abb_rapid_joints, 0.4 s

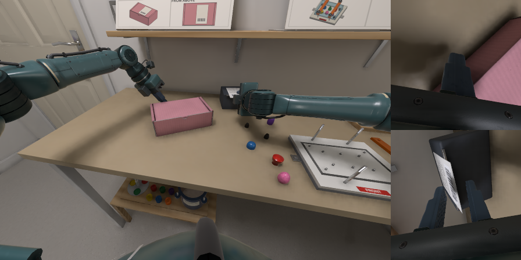R joints 103 38 -106 104 -154 60 -1, 644 -142 78, 94 3 -34, -34 -3 -94, 29. L joints 107 35 -104 63 122 -68 0, 631 178 51, 24 -44 -86, -45 -84 31, 0. Torso joints 148. Base. Camera 115 6 309, 78 6 -62, 7 -100 0
T_ROB_R: MoveAbsJ [103.3,38.4,-105.8,104.3,-154.3,60.2,-1.2], vmax, fine, tool0;
T_ROB_R: g_MoveTo 28.9;
T_ROB_L: MoveAbsJ [106.6,34.8,-104.1,63.5,122.2,-67.6,-0.4], vmax, fine, tool0;
T_ROB_L: g_MoveTo 0.0;
Set_torso [148.2];
Set_base [0.0,0.0,0.0];

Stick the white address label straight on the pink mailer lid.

T_ROB_R: MoveAbsJ [103.0,37.8,-105.6,102.6,-154.1,59.2,-1.7], vmax, fine, tool0;
T_ROB_L: g_MoveTo 0.4;
